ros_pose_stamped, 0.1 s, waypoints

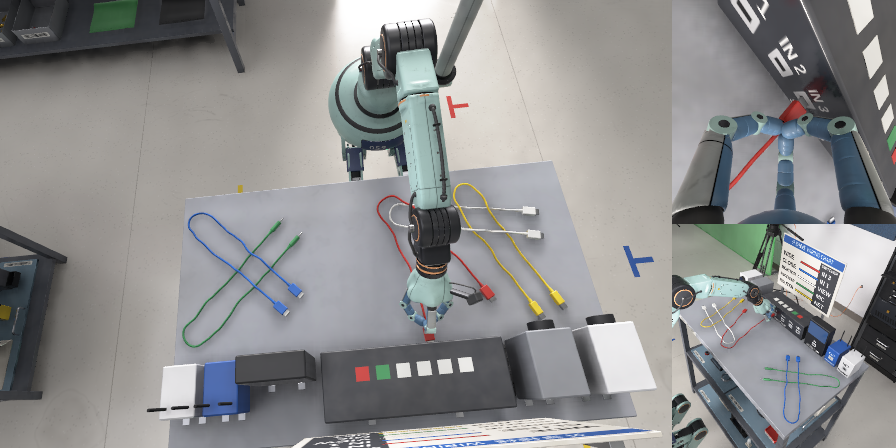R 706 -14 40, 58 -6 -81, 30 -91 28, 1, tips 0 -10 133, 5 3 130, -8 7 133. Base. Camera 832 -162 948, -39 -2 -92, 10 99 -7
pose: {position: {x: 0.7059, y: -0.0144, z: 0.0398}, orientation: {x: 0.933, y: 0.190, z: 0.292, w: 0.091}}
gripper: {position: 0.0012}
thumb: {thumb_x: 0.0000, thumb_y: -0.0096, thumb_z: 0.1333}
index: {index_x: 0.0047, index_y: 0.0029, index_z: 0.1303}
middle: {middle_x: -0.0078, middle_y: 0.0072, middle_z: 0.1328}
base: {forward: 0.0000, left: 0.0000, turn_left: 0.000}

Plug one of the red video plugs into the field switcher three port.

pose: {position: {x: 0.7105, y: -0.0147, z: 0.0396}, orientation: {x: 0.933, y: 0.191, z: 0.291, w: 0.087}}
gripper: {position: 0.0000}
thumb: {thumb_x: 0.0000, thumb_y: -0.0021, thumb_z: 0.1278}
index: {index_x: -0.0018, index_y: -0.0011, index_z: 0.1253}
middle: {middle_x: 0.0016, middle_y: -0.0009, middle_z: 0.1248}
base: {forward: 0.0001, left: 0.0001, turn_left: 0.000}
